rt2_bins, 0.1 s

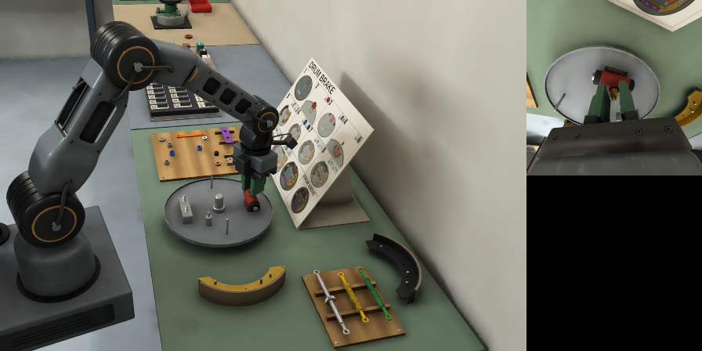R 515 58 84, 0 0 -100, 30 -95 0, 18. Base. Camera 35 -845 807, 40 72 -56, 89 -45 7

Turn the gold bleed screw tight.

0 128 128 128 128 129 171 207 128 128 128
